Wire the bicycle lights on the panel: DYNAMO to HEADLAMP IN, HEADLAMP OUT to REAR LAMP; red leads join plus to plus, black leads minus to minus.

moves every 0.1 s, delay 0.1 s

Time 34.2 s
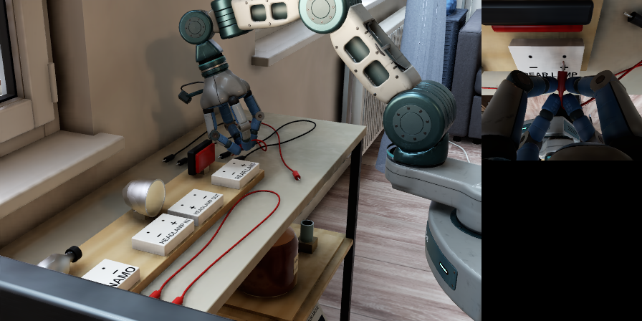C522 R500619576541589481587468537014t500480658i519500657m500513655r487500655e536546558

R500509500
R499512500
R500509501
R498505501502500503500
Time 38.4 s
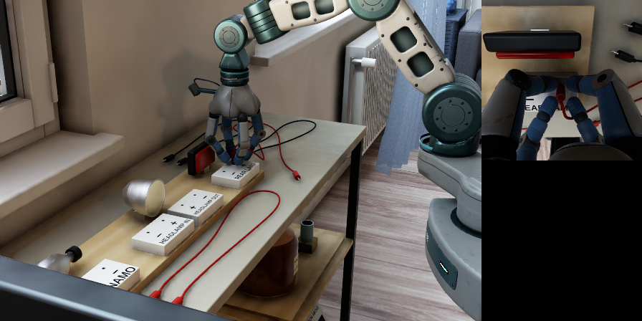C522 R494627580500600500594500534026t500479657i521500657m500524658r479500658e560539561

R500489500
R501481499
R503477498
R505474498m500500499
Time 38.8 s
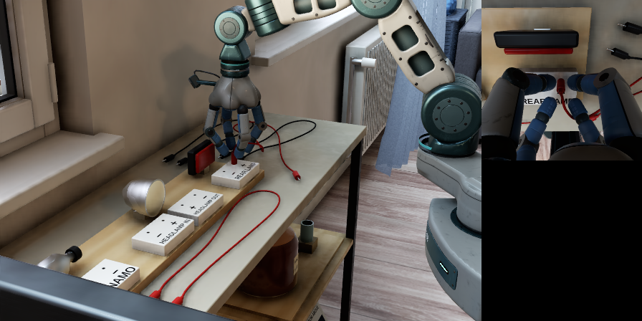C522 R495620580500600500594500534032t500476657i524500657m500527658r476500658e562537560

R505473500500499500500m500499500
R504476508500492500500
R504482518500484500500m500498500
R505492529500475499500m500498500
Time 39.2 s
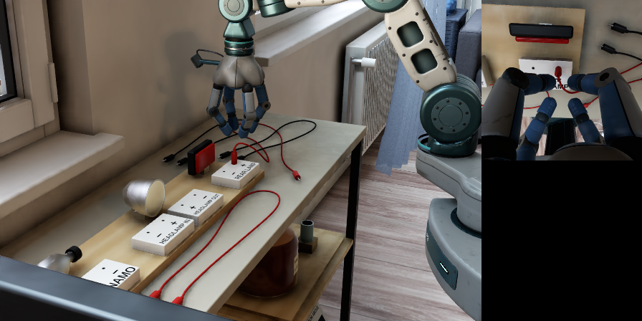C522 R497610583500600500589500545031t500476657i524500657m500526658r476500658e565535560

R505499536500469499500
R505504536500465500500
R505507534500464500500e499512518
R505510533500464500500
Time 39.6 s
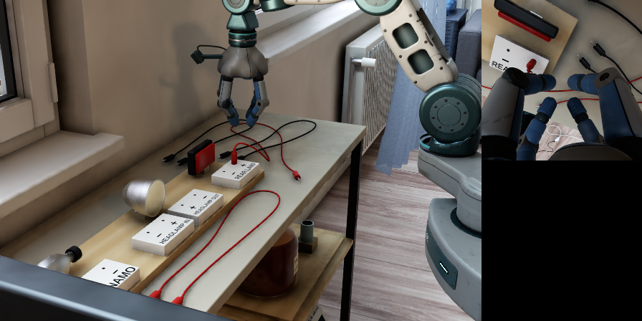C522 R499611598500600500558500582030t500476657i524500657m500525658r476500658e564538567

R505513532500465500500
R504515531500466500500
R504518528500469500500
R504521522500476500500
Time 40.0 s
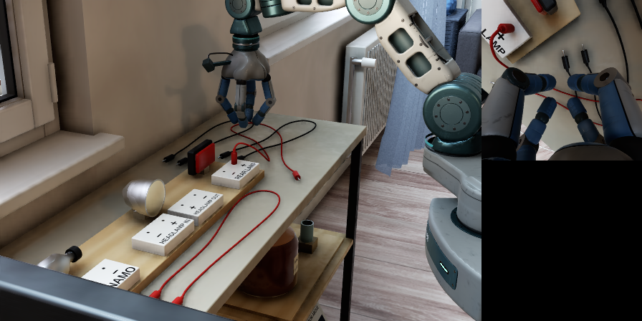C522 R501617611500600499512500599030t500476657i524500657m500525658r476500658e562544574

R503520515501483500500
R501512507501491501500
hold
R500500500500500500500
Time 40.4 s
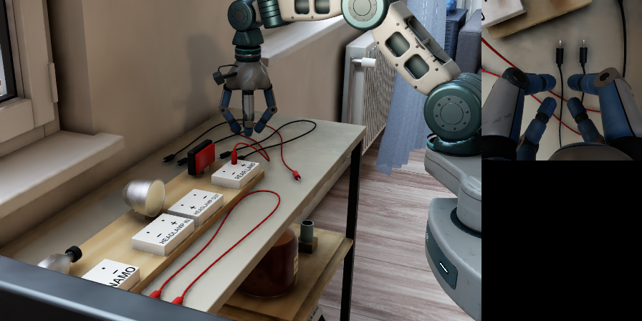C522 R502623615500600500496500600030t500476657i524500657m500525658r476500658e562546576

hold
hold
R497514493500503500500
R494528488500505500500
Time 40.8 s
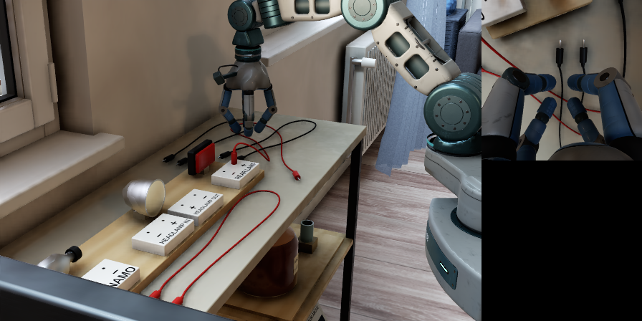C522 R501625614500600500498500600030t500476657i524500657m500525658r476500658e561546576

R494531490500504500500e495508499
R497525495e497508501
R500518498e499507502
R500513499
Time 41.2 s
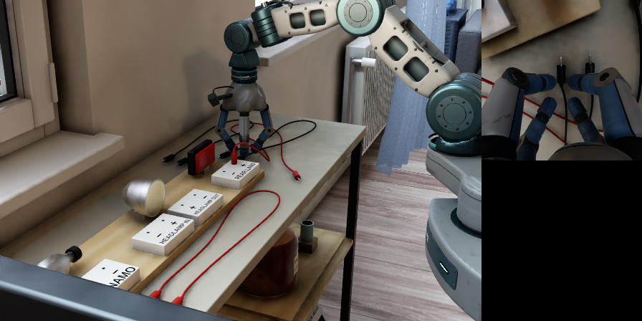C522 R500636611500600500501500600030t500476657i524500657m500525658r476500658e559550576

R500509499
R500507500
R500504500
hold
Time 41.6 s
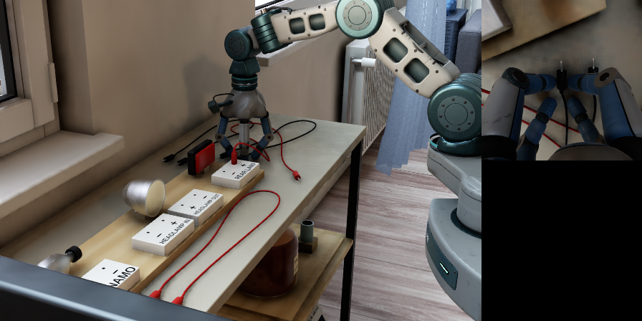C522 R500638611500600500501500600029t500476657i524500657m500524657r476500657e559550577

hold
Rt500504500i495500500m500495500r505500500
hold
Rt500505500
Rt500505500i495500500m500495500r505500500
Rt500501499i498500499m500498499r502500499
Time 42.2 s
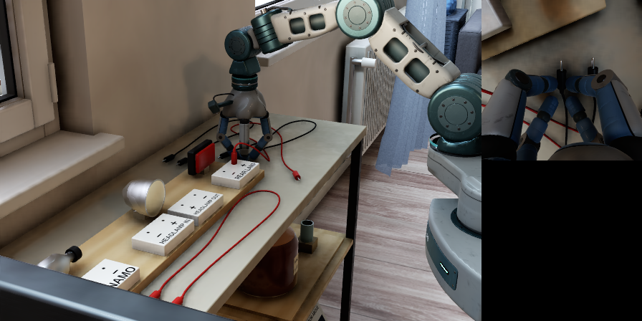C522 R500638611500600500501500600022t500480657i520500657m500520657r480500657e559550577

Rt500504498i493500497m500493497r507500497
Rt500505498i492500497m500493497r507500497
hold
hold
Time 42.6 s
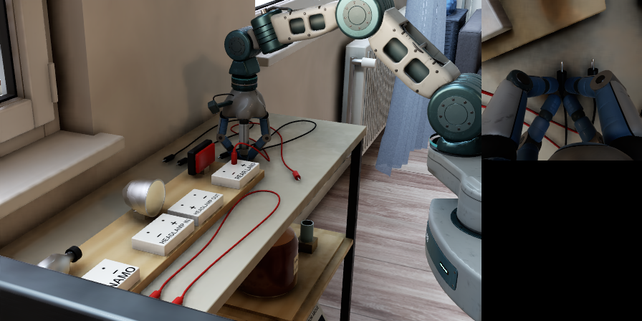C522 R500638611500600500501500600014t500481657i518500657m500514655r487500655e559550577

hold
R501498501
R501492501
R500483500
R500476499
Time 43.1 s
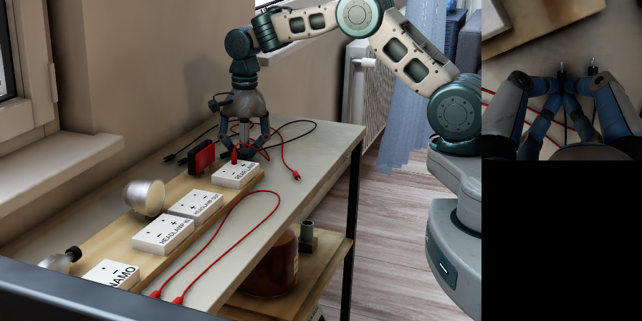C522 R500636611500600500501500600012t500482657i518500657m500513655r488500655e560549576

R502470498500504500500
R505465497500509500500
R513459491500514500500
R521455485500518499500
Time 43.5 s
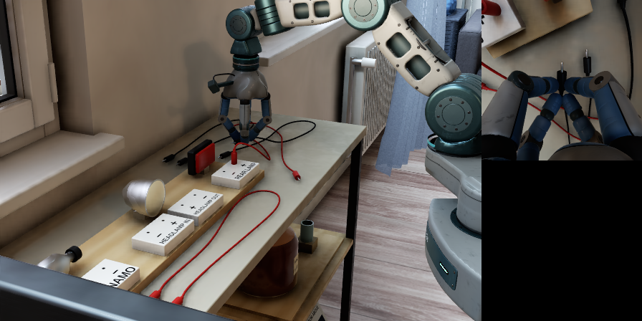C522 R501623610500600500510500600012t500482657i518500657m500513655r488500655e564543573

R529456477500523499500
R532462469500527500500e539476480
R528472458500529500500
R519483449499530499500
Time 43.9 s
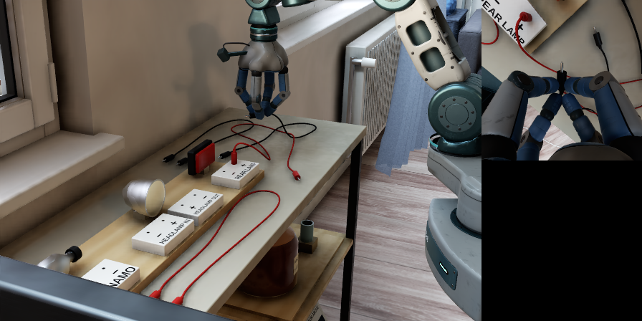C522 R513606599499600501544500590012t500482657i518500657m500513655r488500655e579532564

R499500445499530499500
R483513447499530499500
R475522454499527499500
R474527462500523500500
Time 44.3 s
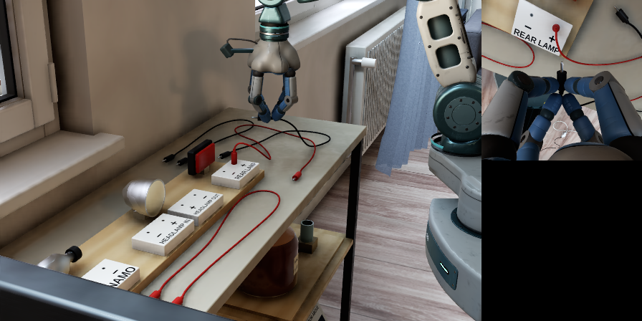C522 R511607577500600500578500563012t500482657i518500657m500513655r488500655e578530556

R478528472500518500500
R483527480499514500500
R488525488499510501500
R493523492500508501500
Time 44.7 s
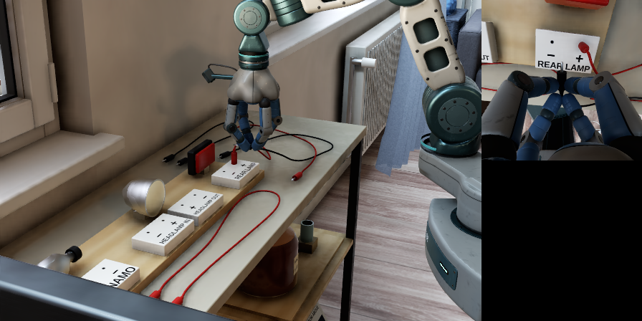C522 R503618566501600500591499542012t500482657i518500657m500513655r488500655e570532554

R496519495500506501500
R498516498500504500500e496506502
R500509500
R500503500
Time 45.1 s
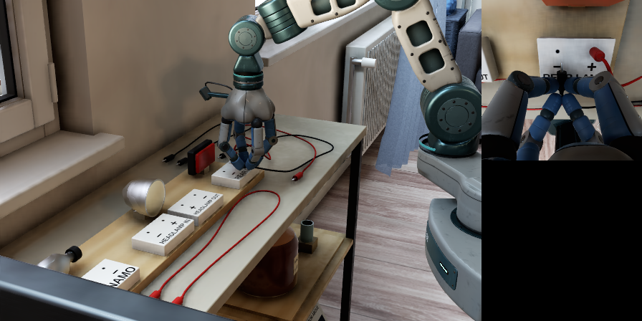C522 R501626564501600500594499534012t500482657i518500657m500513655r488500655e567534554

R499500500500500501500
R500500500
hold
hold
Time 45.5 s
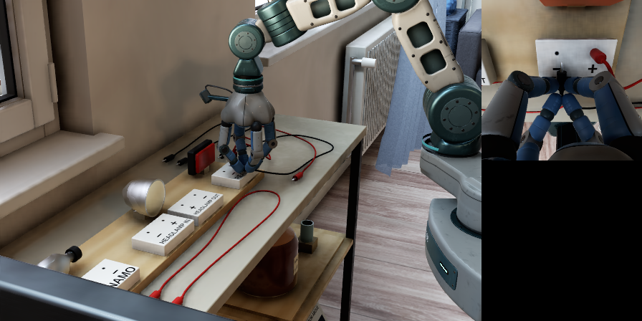C522 R501626564500600500594500534012t500482657i518500657m500513655r488500655e567534554

hold
hold
R501502500
R501504500t500503498i494500497m500500501r499500500
R501504500t500502499i496500498m500502501r498500501
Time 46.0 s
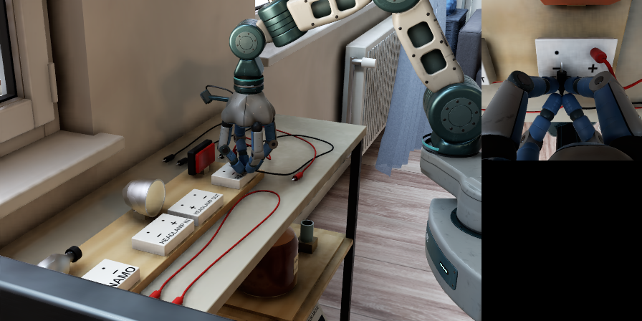C522 R502627564500600500594500534012t500482657i518500657m500513655r488500655e567534555

R500503500t500501500i499500499m500504502r495500502
R500502500t500500501i501500500m500506502r494500503
R500502500r494500502
R501503500m500504501
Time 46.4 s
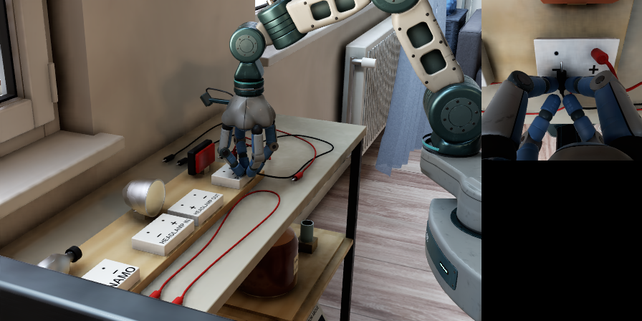C522 R502628564500600500594500534017t500481658i520500658m500517657r483500657e567534555

R501505500501500501500m500503501
R502506499503500506500m500503501
R503507499506500513500t500499500
R503507499508500516500
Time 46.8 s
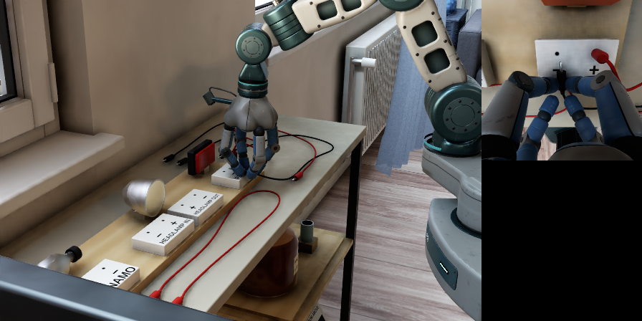C522 R502629564490599505594508534018t500482657i519500657m500519657r481500657e573532553

R503507499508500516500t500498500i499500500
R502507500508500516500
R502507500508500517500
R501507500508500517500m500502501
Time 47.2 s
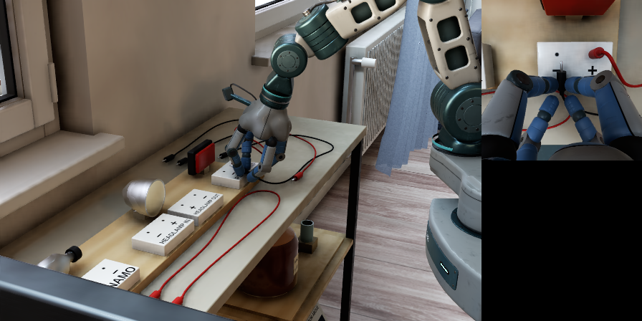C522 R502630564465592516589527536020t500480657i519500657m500520657r481500657e584529550

R501507499508500517500
R501507499508500516500m500500501
R501507499507500516500t500501500i500500501m500499500
R501507500507500517500i500500501e499505491
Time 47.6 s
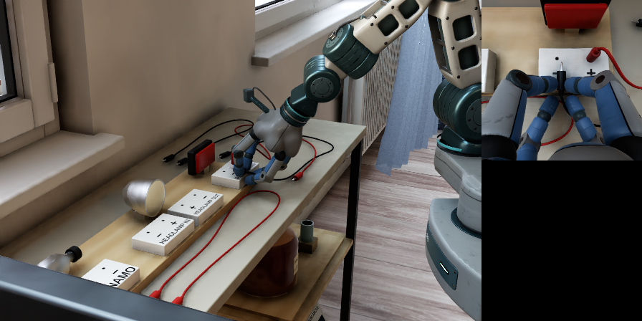C522 R502631564444578527580544541022t500479658i519500657m500520658r481500657e588528548

R501506500507499516500t500502500m500499499e497509489
R501505500505499510500e496508491
hold
hold
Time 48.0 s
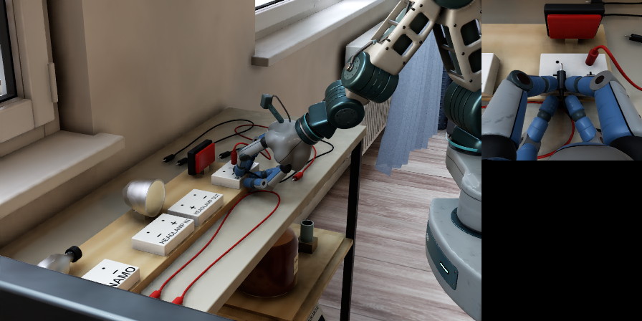C522 R502632564432566531572552545021t500480658i520500658m500519657r481500657e587531545

Rt500502499
Rt500503499i498500499
hold
R500501500
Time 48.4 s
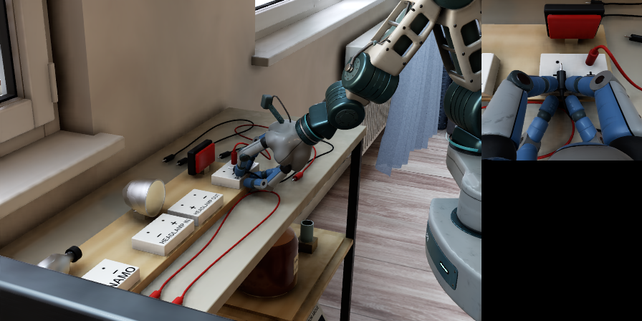C522 R502632564432566531572553545020t500480658i520500658m500519657r481500657e587531544

R501500499t500502499m500496500r504500500
R502500499t500504498i493500497m500495498r505500498
R503500499t500506497i491500496m500493497r507500497e506502499
Ri491500496
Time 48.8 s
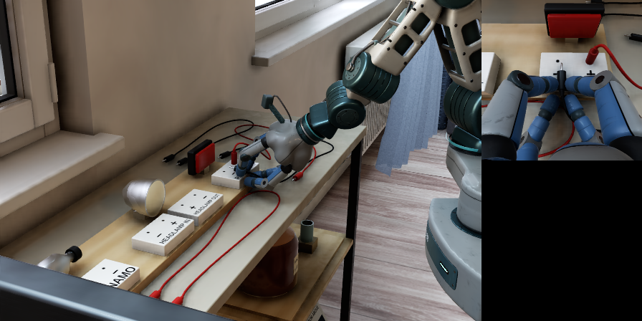C522 R503631564432567531573552545015t500481657i519500658m500515656r485500656e588531544

hold
hold
hold
hold
